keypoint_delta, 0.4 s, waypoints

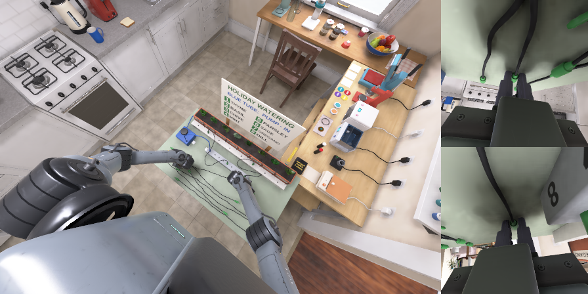R 197 992 28, 57 76 -31, 48 0 87, 14. L -316 992 238, -59 76 27, -42 0 -91, 11. Base. Camera 1890, 0 95 32, 100 0 0

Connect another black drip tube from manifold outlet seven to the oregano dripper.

R501499499505502514491502490 L499497500506502510498502490 B500500500
